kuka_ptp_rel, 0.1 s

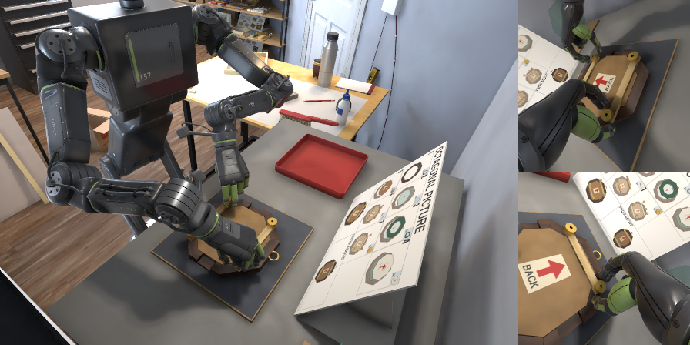R joints 45 25 -29 76 54 -74 -23, 596 -181 55, -1 -1 -100, 73 68 -1, 36, tips 15 21 124, 24 72 125, 6 72 125, -10 40 64, -21 39 58. L joints 58 17 -78 107 30 -79 55, 435 -60 55, 1 1 -100, -87 50 0, 35, tips 15 -21 124, 24 -71 125, 6 -72 125, -10 -41 63, -22 -40 57. Torso joints 462. Base. Camera 876 -457 632, -50 59 -64, 75 67 4

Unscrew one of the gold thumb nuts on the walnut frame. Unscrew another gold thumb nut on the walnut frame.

R: PTP_REL {A1 -1.59, A2 -0.99, A3 -0.06, A4 3.04, A5 -8.10, A6 -0.95, A7 11.79}
R: GRIP(35.6)
L: PTP_REL {A1 2.79, A2 1.57, A3 -1.96, A4 -2.60, A5 9.58, A6 7.18, A7 -12.83}
L: GRIP(35.6)
SET_torso({t1 1.1})
